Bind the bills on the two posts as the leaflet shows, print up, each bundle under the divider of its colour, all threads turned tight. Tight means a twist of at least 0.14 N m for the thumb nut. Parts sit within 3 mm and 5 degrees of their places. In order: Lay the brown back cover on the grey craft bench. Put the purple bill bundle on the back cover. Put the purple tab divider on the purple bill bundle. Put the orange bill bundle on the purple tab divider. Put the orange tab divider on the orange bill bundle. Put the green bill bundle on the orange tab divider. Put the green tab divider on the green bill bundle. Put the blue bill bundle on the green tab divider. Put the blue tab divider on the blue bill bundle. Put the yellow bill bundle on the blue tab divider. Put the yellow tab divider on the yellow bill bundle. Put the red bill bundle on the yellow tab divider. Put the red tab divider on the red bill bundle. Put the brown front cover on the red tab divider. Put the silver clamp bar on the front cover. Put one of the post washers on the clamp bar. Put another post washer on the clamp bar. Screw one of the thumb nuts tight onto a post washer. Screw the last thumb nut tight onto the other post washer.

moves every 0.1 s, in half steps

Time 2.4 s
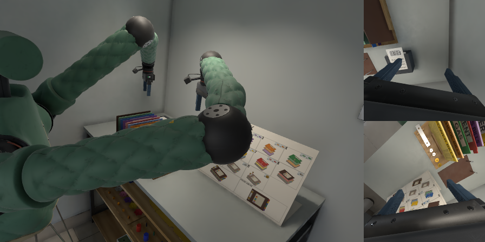C521 R532578475500600500467500595110e522543350 L454597609500600500467500595110e457502488

R499498498500500500495 L499496498
R500500504500504500500 L499496498
R497504516500508500500
R500514539500516500500
R500526562500524500500
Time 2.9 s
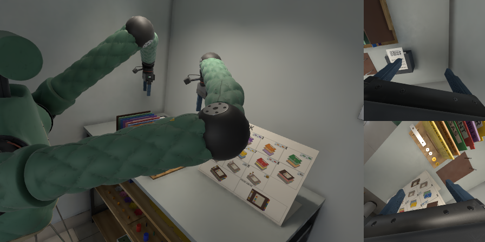C521 R532581481500600500476500597105e522543355 L454597609500600500468500595110e457502488

R500536579500532500500
R499542588500538500500e500514592
R497544589501538497500e496514593
R494544588501538497500e495518594
R491548585502538499500e494526592
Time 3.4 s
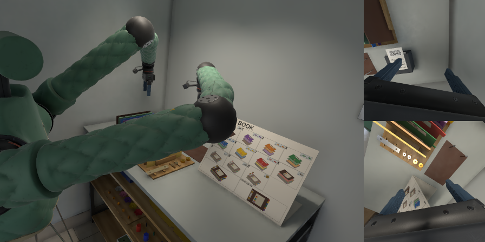C521 R532593504500600499510501599105e521545377 L455597609500600500468500595110e457502488

R490550583502540499500
R489556583502540499500 L499496496
R487554580502538499500
R485558578501538497500
R483560575501538497500
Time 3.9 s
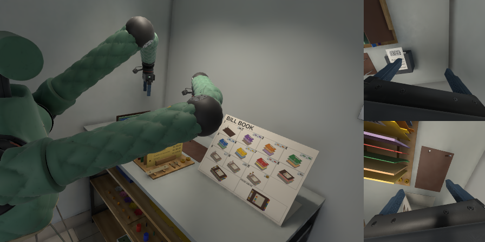C521 R529609527500600499545501589105e518551398 L455597609500600500468500595110e457502488

R479564574502540499500
R478566572502540499500
R477566569500538500500e473542583
R478560560502534499500
R481548546502528499500
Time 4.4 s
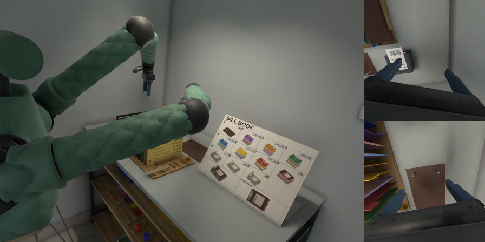C521 R523627545500600500573500569105e512559418 L455597609500600500468500595110e457502488

R486534531502518499500
R493514515502508499500
hold
hold
hold
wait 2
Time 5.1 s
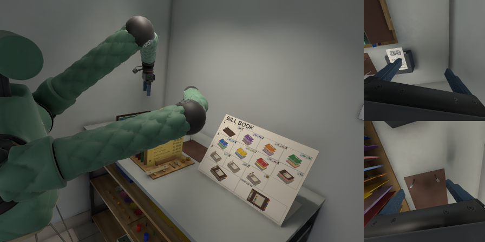C521 R522630549500600500576500565105e510562422 L454597609500600500468500595110e457502488

R497494497
hold
R498494494500502500500
R499496496
hold
R499498498
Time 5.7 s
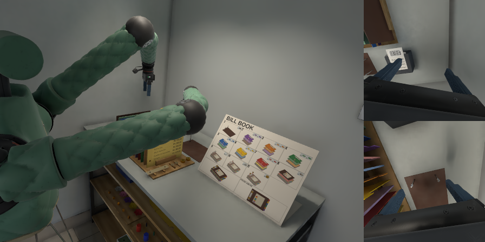C521 R522630548500600500577500564105e510562422 L455597609500600500468500595110e457502488

R499506498
R499518496
R499534498
R499546498499498498500
R497554499
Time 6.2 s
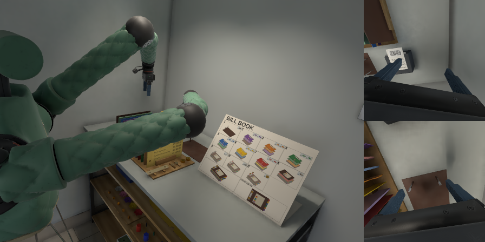C521 R522637548500600500577500564105e511566423 L455597609500600500468500595110e457502488

R497550499
R497538499
R497526499
R499510498
hold
